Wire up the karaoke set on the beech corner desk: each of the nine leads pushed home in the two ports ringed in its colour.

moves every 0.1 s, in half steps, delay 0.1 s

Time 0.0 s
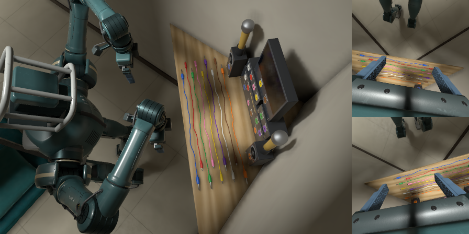C570 R478704305501600501493499600110e444664239 L450692367500600499492501600110e407657425

hold
R500494500 L500494500
R500480500e500482500 L500480500e500482500
R500464500e500464500 L500464500e500464500
R500450500e500452500 L500452500e500454500
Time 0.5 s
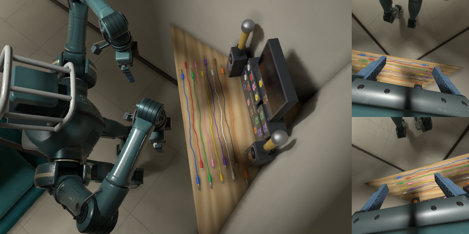C570 R478701305501600501493499600110e444663239 L451689367500600499492501600110e407656425

R500448500e500454502 L500448500e500454498
R500452500e500456502 L500452500e500456498
R500462500e500458498 L500462500e500458500
R500478500e501466496 L500478500e499466504
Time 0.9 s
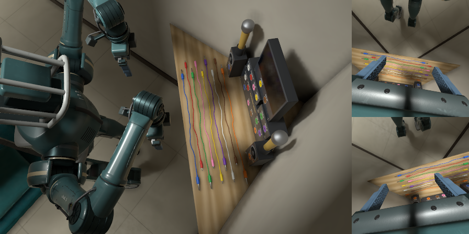C570 R478691305501600501493499600110e444653239 L450679367500600499492501600110e407647425

L500492500
hold
hold
hold
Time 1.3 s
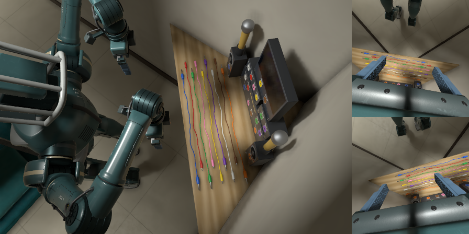C570 R478689305501600501493499600110e444649239 L450677367500600499492501600110e407642425

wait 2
R499500504502500500500
R498504510506502501500
R497508518511504504500
R495510524517506507500e503506493
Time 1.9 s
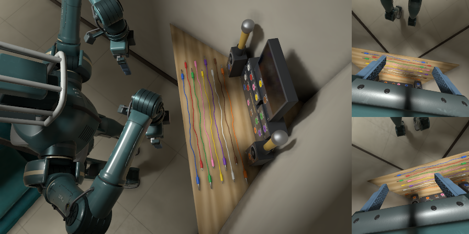C570 R477689306501600502494498600110e444649239 L450677367500600499492501600110e407642425

R494512529521508508500e502506492
R491512537525510509500e502508490
R489510545528512512500e506514489
R490506551534516515500e507516485
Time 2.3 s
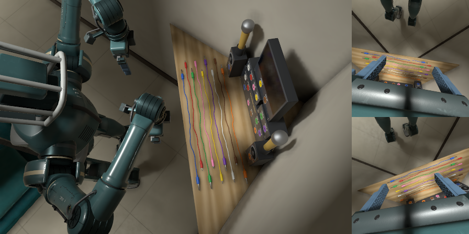C570 R476692312496599517499483599110e445651237 L450677367500600499492501600110e407642425

R489504555537520517500e507518483
R489500559541522522500e508520481
R492492562544526525500e508522481
R496484562547530530500e506524479
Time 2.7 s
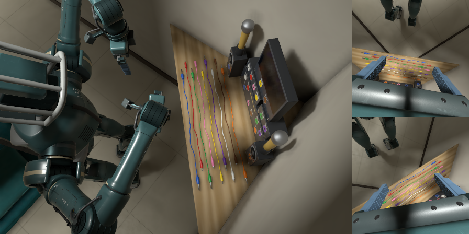C570 R474692323488590542516459590110e446654234 L450677367500600499492501600110e407642425

R502476562549536532500e506526479
R509470557548540536500e507528477
R519462550549544542500e505530474
R531458541550546546500e505530476
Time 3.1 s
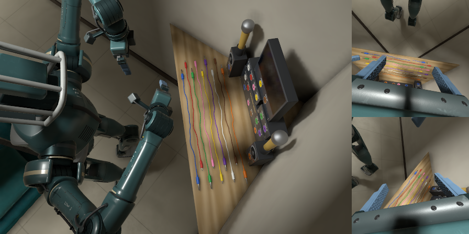C570 R474688336484566573547440565110e448660230 L450677367500600499492501600110e407642425

R547458532551550551500e503532474
R562460518549556554500
R575466502548560558500
R584476486547562560500
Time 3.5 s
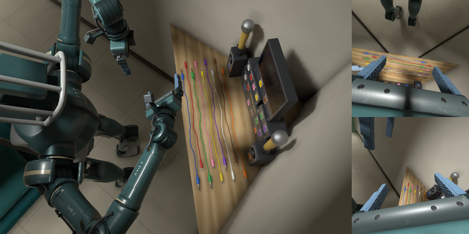C570 R483679343497532595584449519110e449666225 L450677367500600499492501600110e407642425

R596490470545564562500
R603508451542566565500
R604530435540568567500
R602552418538570568500e493534474
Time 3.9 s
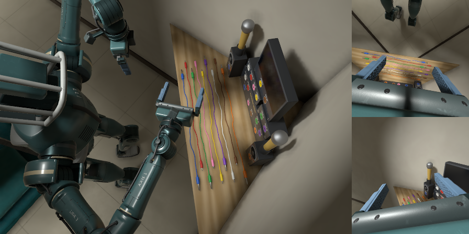C570 R502677337533507594594493467110e448673219 L450677367500600499492501600110e407642425

R592576404534570568500
R578596393527572568500
R559612383525572568500
R536624377520572565500e488530477
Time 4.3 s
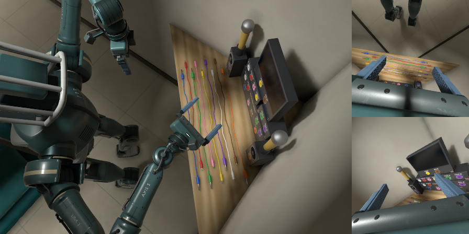C570 R522692317571512569557546432110e446680214 L450677367500600499492501600110e407642425

R513634372514572562500e488534477
R490634374511572561500e488530479
R467628375505570558500e487528481
R448618378500568553500
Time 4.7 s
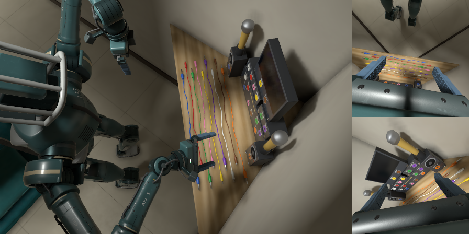C570 R525719291585542531492568427110e444686209 L450677367500600499492501600110e407642425

R433606381496564550500
R422596389493560548500
R414580398490556543500
R410566407486552538500e488520489
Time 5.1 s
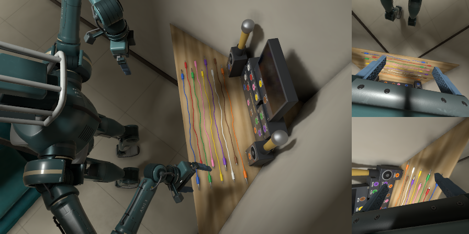C570 R512742267569572494438555444110e440691205 L450677367500600499492501600110e407642425

R409552415485548536500e486520487
R409540425483542533500e488516489
R413528434482538531500e491512492
R419518444483532527500
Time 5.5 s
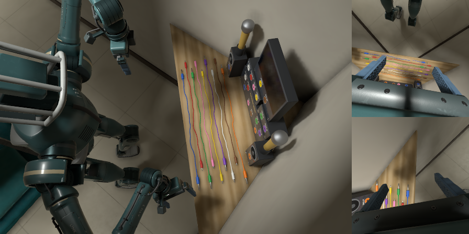C570 R493754249541585467411530467110e437694202 L450677367500600499492501600110e407642425

R428510451483528523500
R435506459484522521500
R445502467486518518500
R456500473489516514500
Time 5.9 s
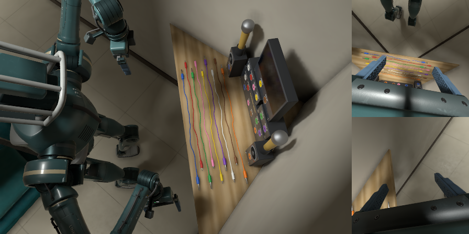C570 R477757239517585450402510484110e434696200 L450677367500600499492501600110e407642425

R467498479490512510500
R476498485492508509500
R487500491
R494500497
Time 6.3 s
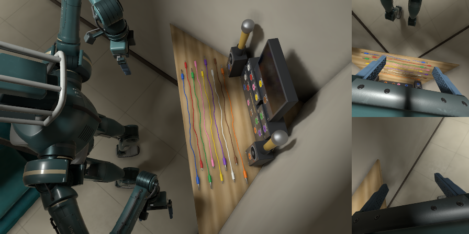C570 R469757234505582444400501492110e433697200 L450677367500600499492501600110e407642425

hold
hold
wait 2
L501502496498500502500
L500506490493498503500
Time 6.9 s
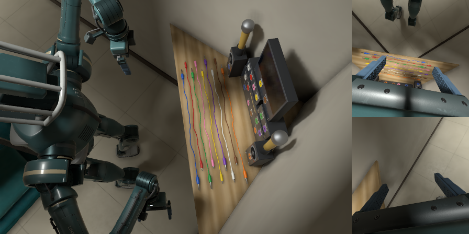C570 R469757234504582443400500493110e433697199 L450677367500600499492501600110e407642425

L501508484487496504500
L500512478481492504500
L502514470476490508500
L503516462471488511500
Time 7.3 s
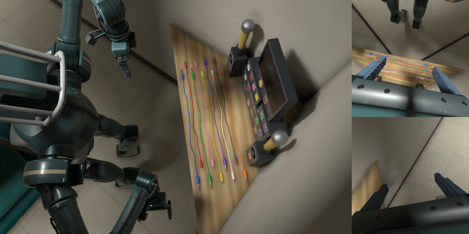C570 R469757234505582443400500493110e433697199 L451679364498600491489509599110e408644427

L503514454467486512500
L502512449460482515500e507522518
L502508445456478518500e506526520
L507502442453472523500e508530522
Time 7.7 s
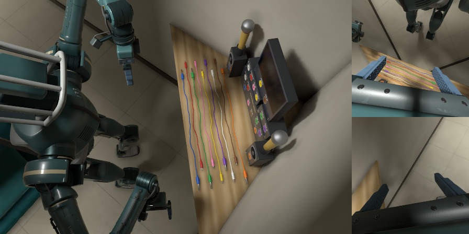C570 R469757234505582443400500493110e433697199 L451682355492594468477530593110e411648430

L511494441450468527500
L515486442447464532500
L522478447446458538500
L535472454445454544500
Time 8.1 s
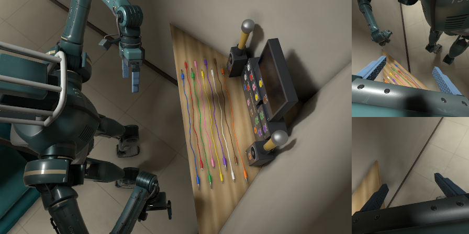C570 R469757234505582443400500493110e433697199 L453681342487574434451552569110e413655435

L548466464442450548500
L561466477441444554500
L574470494442440560500
L589478513442438566500
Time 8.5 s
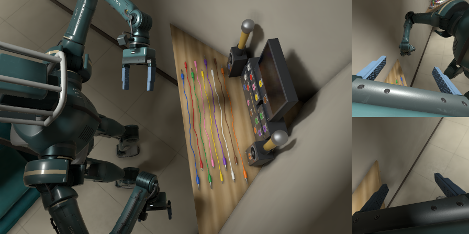C570 R469757234505582443400500493110e433697199 L463675335496538407415548523110e414664440

L602492532444436571500
L610512552444434577500
L612536573446432581500
L609566590449430584500
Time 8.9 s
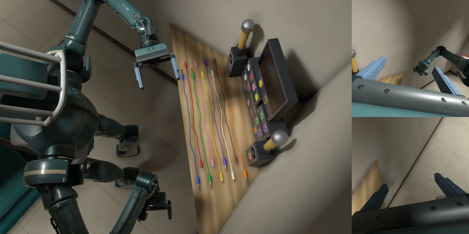C570 R469757234505582443400500493110e433697199 L483673341531504405405498469110e413675446

L598596605453428587500
L580622615454426589500
L557642617459428586500e474542517
L534646606471430578500e483538513
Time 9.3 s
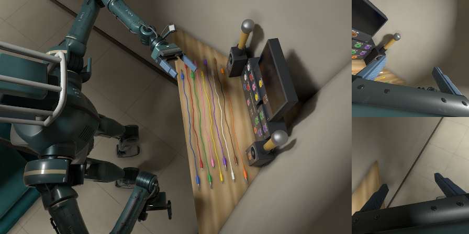C570 R469757234505582443400500493110e433697199 L503692362572507431452433443110e409685451

L519634591485436568500
L503616578494442560500
L488608571500444553500
L472604570504446552500e513512498
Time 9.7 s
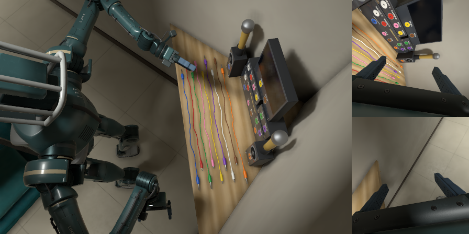C570 R469757234505582443400500493110e433697199 L508720382585539466518416449110e407690452

L458598567507448550500e515514497
L446590567511452549500e513508496
L437580563514454545500e513508496
L429570560514456543500e511510498
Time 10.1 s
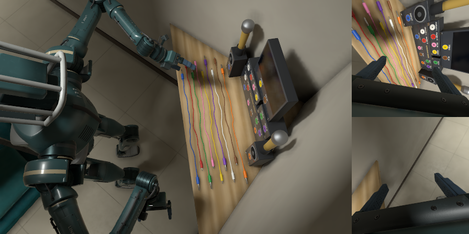C570 R469757234505582443400500493110e433697199 L500740396572569498563433462110e409692452

L424558555517458540500e513506496
L421548550519462538500e513508496
L422536546519466536500e513508494
L425526542518470532500e509508496
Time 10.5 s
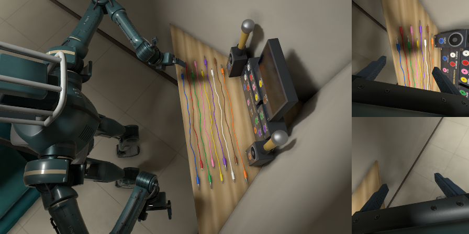C570 R469757234505582443400500493110e433697199 L484753407546585524589459479110e412694451

L428516537519472530500e509506498
L432510534519476528500e506506499
L441504529520480524500e509506498
L446502524518482522500e509508498
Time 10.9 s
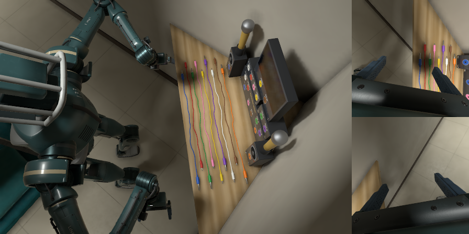C570 R469757234505582443400500493110e433697199 L469757415520588542598481494110e413695450

L453498519515486517500
L462496517513488515500
L469494514510490512500
L478496510508492510500
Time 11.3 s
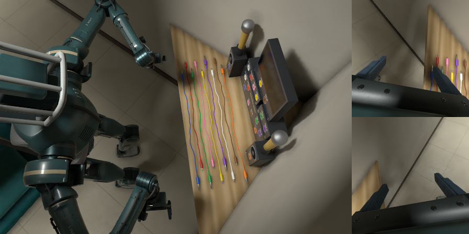C570 R469757234505582443400500493110e433697199 L459757419503585553600494504110e414697450

L484496507507496507500
hold
hold
hold
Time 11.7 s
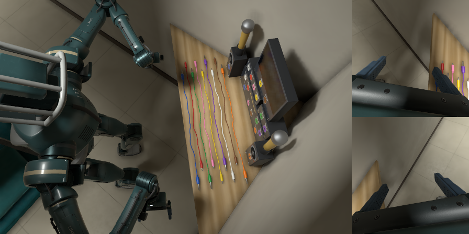C570 R469757234505582443400500493110e433697199 L455756421496582557600500507110e415697450

L500500500 B504501500
B515504502
B528507503
B541510505
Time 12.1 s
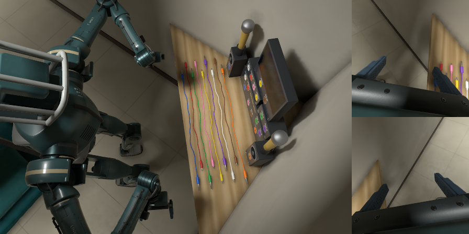C570 R472757235505582443400501492110e435697200 L458756422496582557600499507110e417697451

B551513506
B559515507
B563515506
B563515506
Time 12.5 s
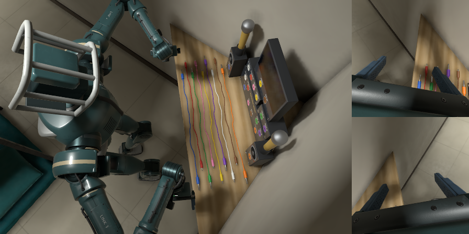C570 R495757244506582443400501491110e457697208 L478756431495582557600499509110e434697458

B559515507
B553514506
B544511505
B534508504
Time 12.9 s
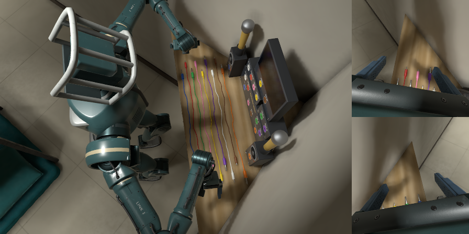C570 R520757254507582443401500489110e483697217 L500756441494582557599500511110e456697467

B520505503
hold
hold
hold
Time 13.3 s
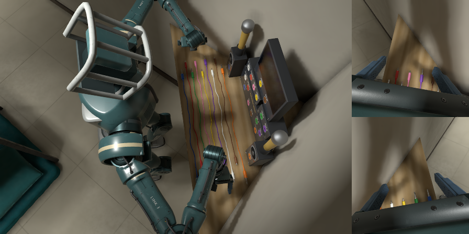C570 R528757257507582443401500488110e494697221 L506756444494582557599500512110e464697471

hold
hold
hold
hold
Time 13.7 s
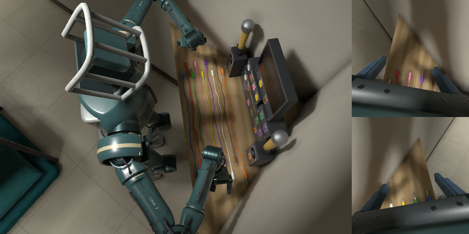C570 R527757257507582443401500488110e493697221 L506756444494582557599500511110e464697470

E497502
E486509
E473517
E470519
hold
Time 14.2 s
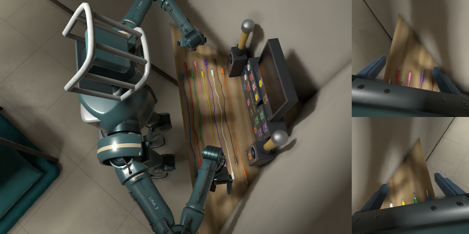C570 R528757257507582443401500488110e493697221 L506756444494582557599500511110e464697471

hold
hold
hold
hold
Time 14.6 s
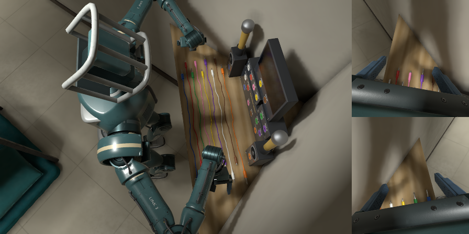C570 R528757257507582443401500488110e493697221 L506756444494582557599500511110e464697471

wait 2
R505504509500500500485 L507506495500500500480
R510510519500500500470 L515514490500502500460
R518520532498498500500 L528526481502504500500
R525526545498498500466e551492542 L539536474502506500460
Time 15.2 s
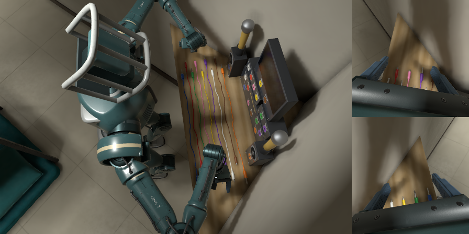C570 R529758260507582443401500488094e495697223 L508758442494582557599500511096e466697470

R533534560498498500500e567492564 L552546466502506500460
R540538571498498500469 L561554459502508500460
R541544575498496500500 L566558455504508500460
R543544578498496500472 L566558455504510500460
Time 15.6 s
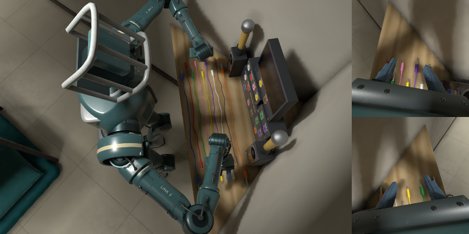C570 R536766273508581442401500486058e508697235 L519768435497581559600500506060e479700463

R545544580498496500500 L561556457502508500500
R545544580498496500479 L557552460502508498500
R543544580498496498500 L548542469502506498500
R541542575498496498500 L535532478500506500500
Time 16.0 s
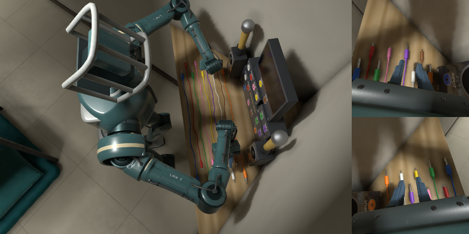C570 R546775289509580440401500484023e519703253 L532779426500579561600500500025e492706451

R536536567 L522518486500504500500
R530528554498498500500e515516564 L511508493
R520520539 L502502496
R513512526500498498500
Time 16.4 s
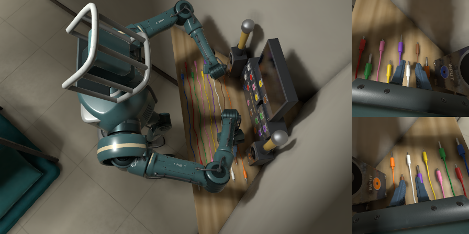C570 R553782302510579439402499483023e524709269 L536783424501579562600500498025e496709446

R507506513 L500500500
hold
hold
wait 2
L502500504504500500500
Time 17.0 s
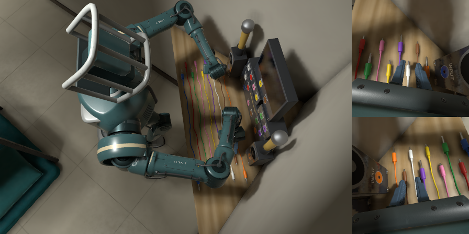C570 R554783304511579440402500482023e525710273 L536783424501579562600500498025e496710446

L505502511508500499500
L508504519512500499500
L511506527516500500500e510498487
L513506530520500500500
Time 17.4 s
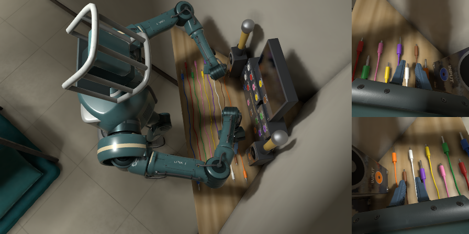C570 R554783304511579440402500482023e525710273 L536783426501576566600500498025e496710445

L513504530520502498500
R500502500 L509504523516502500500
L506502517510500499500
L503502506
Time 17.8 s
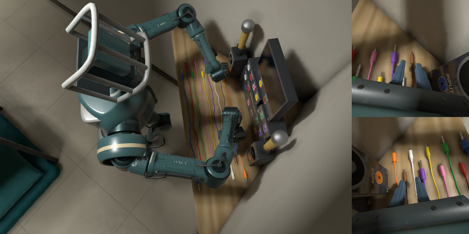C570 R554783304511579440402500482023e525710273 L539785432502566575600500498025e498710442

L502502502502500500500
L500500500
hold
L500500500
